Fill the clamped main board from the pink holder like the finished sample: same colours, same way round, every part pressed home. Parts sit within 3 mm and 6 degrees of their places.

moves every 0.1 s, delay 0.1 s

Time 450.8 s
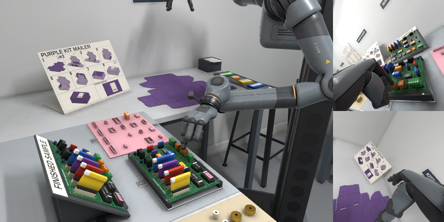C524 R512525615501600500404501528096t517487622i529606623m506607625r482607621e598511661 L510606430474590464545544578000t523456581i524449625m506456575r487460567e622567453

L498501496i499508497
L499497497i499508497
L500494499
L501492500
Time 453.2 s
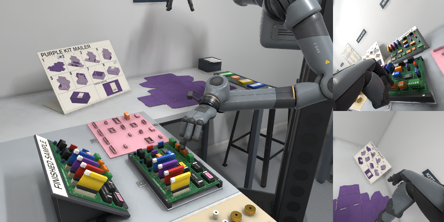C524 R513525615501600500404501528096t517487622i529606623m506607625r482607621e598511661 L509606430475590464545544578000t523456581i524449625m506456575r487460567e621567453

L500517499i500505498
L499517499i499507498
L499515499
L499510498
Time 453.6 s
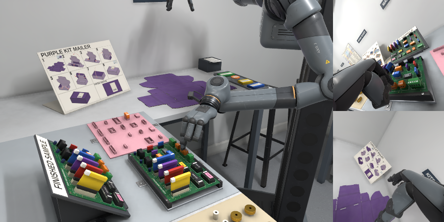C524 R513525615501600500404501528096t517487622i529606623m506607625r482607621e598511661 L510606431474590464545544578000t523456581i524447626m506456575r487460567e621567453

L498504496502500497500
L498499496i499509497
L498495497i499509496
L500493499i499509496
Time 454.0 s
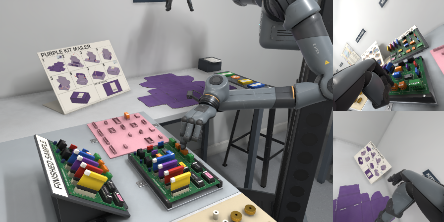C524 R512525615501600500404501528096t517487622i529606623m506607625r482607621e598511661 L509606430476591465546542578000t523456581i524452624m506456575r487460567e621568453

L501491500i500504498
L501494500i500499501
Li500497501
Li500498501
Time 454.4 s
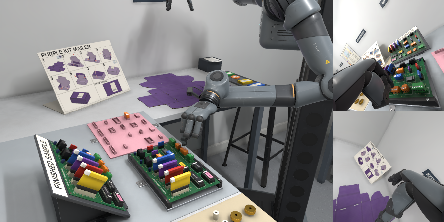C524 R512525615501600500404501528096t517487622i529606623m506607625r482607621e598511661 L509603430477591465546542578000t523456581i523456622m506456575r487460567e621567453

Li500499500
Li500499501
hold
L499499501i500498501
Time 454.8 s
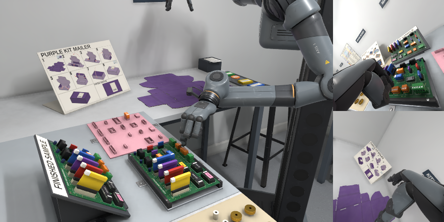C524 R512525615501600500404501528096t517487622i529606623m506607625r482607621e598511661 L509603429477591466546542578000t523456581i523455623m506456575r487460567e621567453

L496496507e494502499
L493494514e490505500
L492496517
L492500515
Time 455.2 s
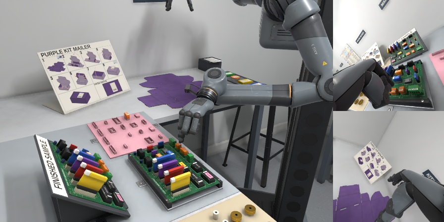C524 R512525615501600500404501528096t517487622i529606623m506607625r482607621e598511661 L507601433477591466546542578000t523456581i524452624m506456575r487460567e619568453

L495504510
L498505504
hold
L501502500
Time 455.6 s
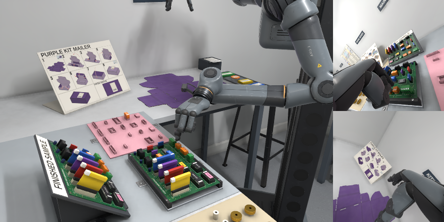C524 R512525615501600500404501528096t517487622i529606623m506607625r482607621e598511661 L505603437477591465546542578000t523456581i524452624m506456575r487460567e616571454

hold
L500501500
hold
hold
hold
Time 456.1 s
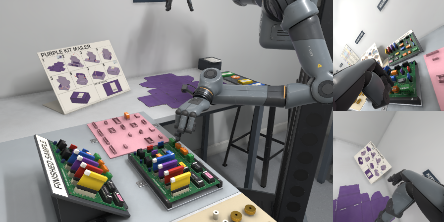C524 R512525615501600500404501528096t517487622i529606623m506607625r482607621e598511661 L505603437477591466546542578000t523456581i524452624m506456575r487460567e617571454

L500503499
L500507499
L500507500
L500505501
L500505500
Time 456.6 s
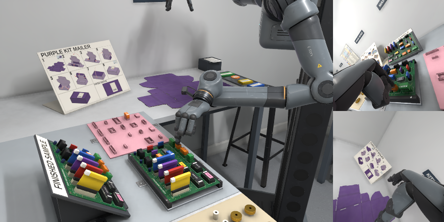C524 R512525615501600500404501528096t517487622i529606623m506607625r482607621e598511661 L505605436477591465546542578000t523456581i524452624m506456575r487460567e617571455

L500506500
L500508500
L500511500i500502499
L500513500
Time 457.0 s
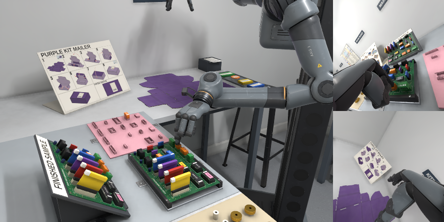C524 R512525615501600500404501528096t517487622i529606623m506607625r482607621e598511661 L505606437476591465546542578000t523456581i524451624m506456575r487460567e616571455

L500514500i500504499
L500514500
Li499506498
L500514499i499508497
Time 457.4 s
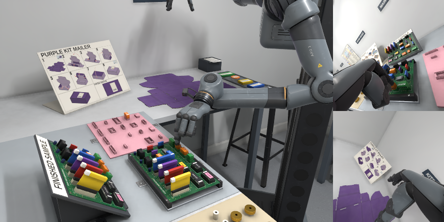C524 R513525615501600500404501528096t517487622i529606623m506607625r482607621e598511661 L506606437475590464545543578000t523456581i524448625m506456575r487460567e617571455

L500513499i499506498
L499509498i499508497
L498504497
L498500497i499509497
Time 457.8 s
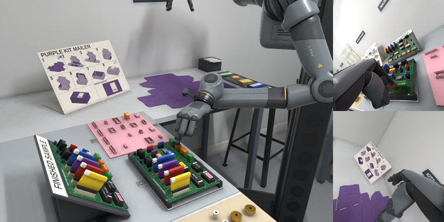C524 R512525615501600500404501528096t517487622i529606623m506607625r482607621e598511661 L506606437475590465545543578000t523456581i524449625m506456575r487460567e617571455

L499496498i499508497
L500493499i499507497e499498496
L500492500i500504498
L500495500i500499500
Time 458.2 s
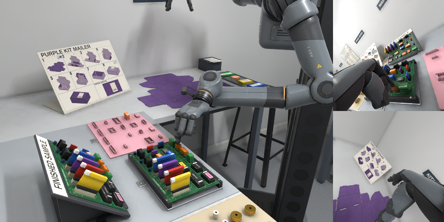C524 R512525615501600500404501528096t517487622i529606623m506607625r482607621e598511661 L505605436477591466546542578000t523457581i523455623m506456575r487460567e617571455

L500498500i500499501
L500499500
Li500499501
hold
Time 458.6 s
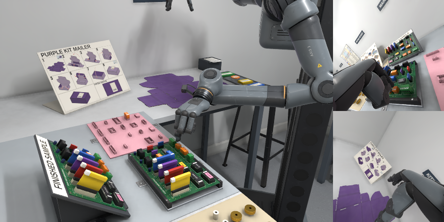C524 R512525615501600500404501528096t517487622i529606623m506607625r482607621e598511661 L505603437477591466546542578000t523456581i523455623m506456575r487460567e616571454

Li500499500
L500499499
L497495493
L493491485i500499501
L489493476
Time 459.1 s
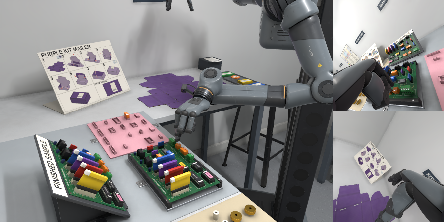C524 R512525615501600500404501528096t517487622i529606623m506607625r482607621e598511661 L505602435477591465546542578000t523457581i523453624m506456575r487460567e616570454

L486498471i500499500
L489502476e491498490
L493504485i500501500
L497504493i500502499
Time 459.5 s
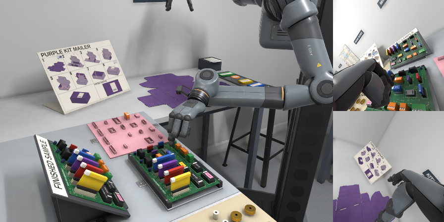C524 R512525615501600500404501528096t517487622i529606623m506607625r482607621e598511661 L500601425477591466546541578000t523456581i524453624m506456575r487460567e613570450

L499504498i500501500
hold
L500501501
hold
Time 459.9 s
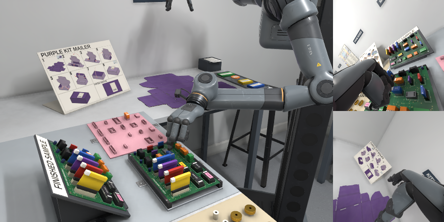C524 R512525615501600500404501528096t517487622i529606623m506607625r482607621e598511661 L499602423477591465546542578000t523456581i523453624m506456575r487460567e612570449

L500501500
hold
hold
L501503501
L501506502
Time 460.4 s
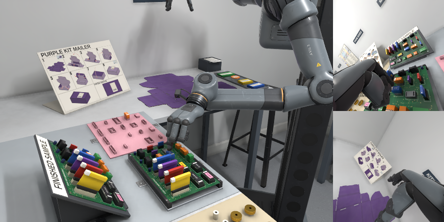C524 R512525615501600500404501528096t517487622i529606623m506607625r482607621e598511661 L499603423477591466546542578000t523456581i524452624m506456575r487460567e612570450

L501507501
L501505500
L500504500
L500505499
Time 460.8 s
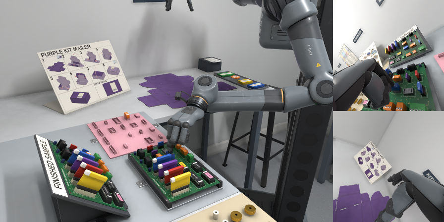C524 R512525615501600500404501528096t517487622i529606623m506607625r482607621e598511661 L499605424477591465546542578000t523456581i524452624m506456575r487460567e612570450

L500507499
L501509499
L501512499i500503499
L501514499
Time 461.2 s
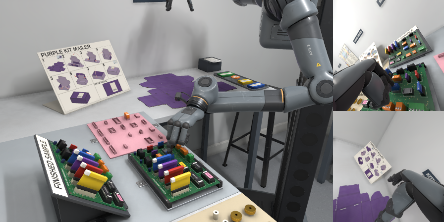C524 R512525615501600500404501528096t517487622i529606623m506607625r482607621e598511661 L499605424476590465546543578000t523456581i524451625m506456575r487460567e612570450

L500516499i500505498
L500517499i499506498
L501517500i499507498
Li499506498
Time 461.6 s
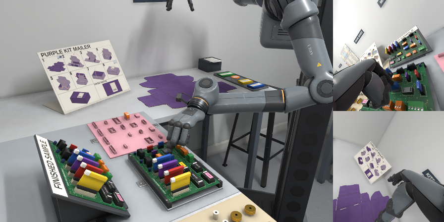C524 R513525615501600500404501528096t517487622i529606623m506607625r482607621e598511661 L500606424475590464545544578000t523456581i524448625m506456575r487460567e612571451

Li499508497
L499517499i499509497
L500517500i499510497
L500516500
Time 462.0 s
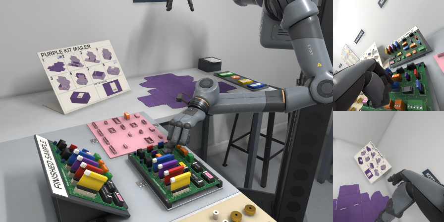C524 R513525615501600500404501528096t517487622i529606623m506607625r482607621e598511661 L500606424474590464545544578000t523456581i524447626m506456575r487460567e613571451

L499510498i499512496
L498505496e498498496
L498499496i499514495
L499495498i499514494
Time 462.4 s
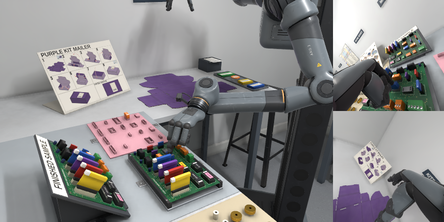C524 R512525615501600500404501528096t517487622i529606623m506607625r482607621e598511661 L500606424475590465545543578000t523456581i524449625m506456575r487460567e612570451

L500493500
L500492500i500506497
L500494500i500497502
Li500494503
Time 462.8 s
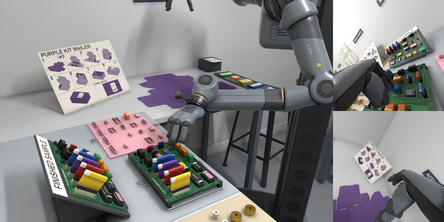C524 R512525615501600500404501528096t517487622i529606623m506607625r482607621e598511661 L499603424476591466546542578000t523457581i523460621m506456575r487460567e612570450

hold
Li500497501
hold
hold
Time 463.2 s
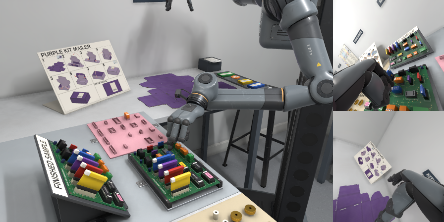C524 R512525615501600500404501528096t517487622i529606623m506607625r482607621e598511661 L499603423477591466546542578000t523456581i523454623m506456575r487460567e612570450

L493496496
L485492492i500501500
L482496491
L484502492i500501500
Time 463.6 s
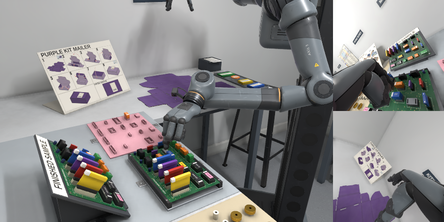C524 R512525615501600500404501528096t517487622i529606623m506607625r482607621e598511661 L495600421477591465546542578000t523456581i523453624m506456575r487460567e609571449

L490504495i500499500
L497503498i500501500
L500503500
hold
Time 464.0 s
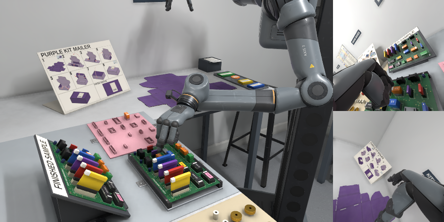C524 R512525615501600500404501528096t517487622i529606623m506607625r482607621e598511661 L492602419477591465546542578000t523456581i523453624m506456575r487460567e605571448

L500501500
hold
hold
hold
L500503500
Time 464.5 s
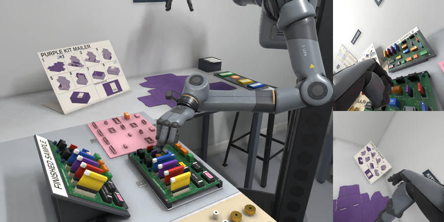C524 R512525615501600500404501528096t517487622i529606623m506607625r482607621e598511661 L492602419477591465546542578000t523456581i523453624m506456575r487460567e605572449

L500506500
L500506500e499499498
L500505500
L501505500
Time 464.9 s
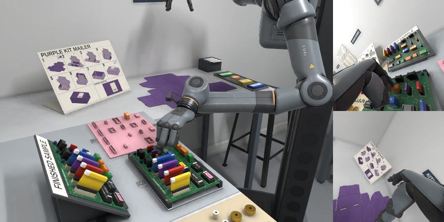C524 R512525615501600500404501528096t517487622i529606623m506607625r482607621e598511661 L492604419477591465546542578000t523456581i523453624m506456575r487460567e605572449

L501505500
L501507499
L501509499
L501512499
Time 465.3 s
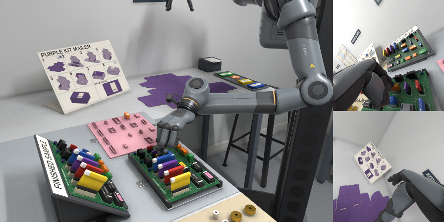C524 R512525615501600500404501528096t517487622i529606623m506607625r482607621e598511661 L492605419476591465546542578000t523456581i524453624m506456575r487460567e605571448

L501514499
L500516499
L500517500
L501517500
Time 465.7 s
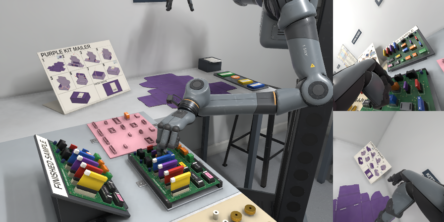C524 R512525615501600500404501528096t517487622i529606623m506607625r482607621e598511661 L492605419475590464545543578000t523456581i524450625m506456575r487460567e605572449

hold
hold
L499516499
L500516500i499507498
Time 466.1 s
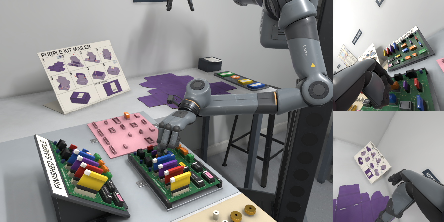C524 R513525615501600500404501528096t517487622i529606623m506607625r482607621e598511661 L492606420474590464545544578000t523456581i524447626m506456575r487460567e606572449

L500515499i499508497
L499510498i499510497
L498504496i499511496
L498499497i499511496
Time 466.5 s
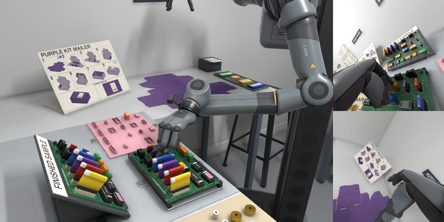C524 R512525615501600500404501528096t517487622i529606623m506607625r482607621e598511661 L493605420475590465545543578000t523456581i524450625m506456575r487460567e606572449

L499495498i499510496
L500492500
L500491500i500504498
Li500499500e499498496
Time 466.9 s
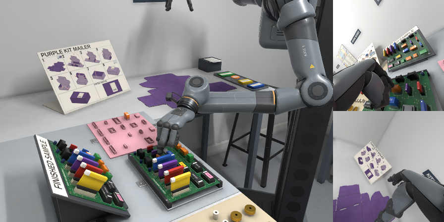C524 R512525615501600500404501528096t517487622i529606623m506607625r482607621e598511661 L492604419476591466546542578000t523457581i523456623m506456575r487460567e605572449

L500498500
Li500498501
hold
hold
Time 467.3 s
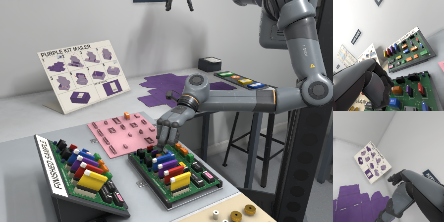C524 R512525615501600500404501528096t517487622i529606623m506607625r482607621e598511661 L492602419476591466546542578000t523457581i523454623m506456575r487460567e605571448

hold
L500491500
L499483501
L498483504
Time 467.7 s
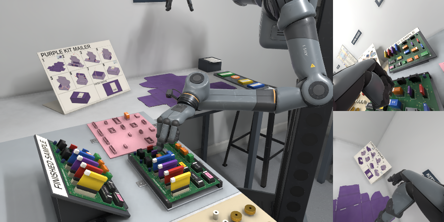C524 R512525615501600500404501528096t517487622i529606623m506607625r482607621e598511661 L492600419477591465546542578000t523456581i524452624m506456575r487460567e605571448

L497488506
L497495506
L498499504
L500502502
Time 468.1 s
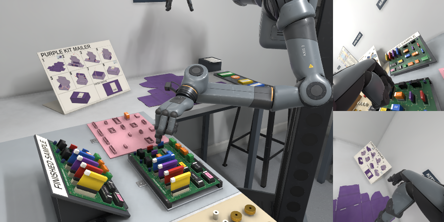C524 R512525615501600500404501528096t517487622i529606623m506607625r482607621e598511661 L491596422476591466546542578000t523456581i524452624m506456575r487460567e604572448

hold
hold
hold
L500501500
hold
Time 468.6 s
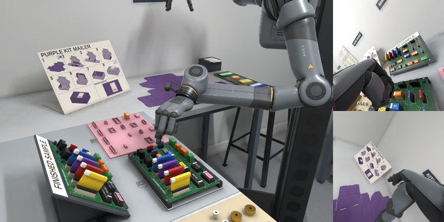C524 R512525615501600500404501528096t517487622i529606623m506607625r482607621e598511661 L491596422477591465546542578000t523456581i524452624m506456575r487460567e603572448

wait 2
Lt500499502i500498501m500500501
Lt499501515i501483504m500499511
Lt497518536i503463504m500487533
Lt494546540i504453500m500456546
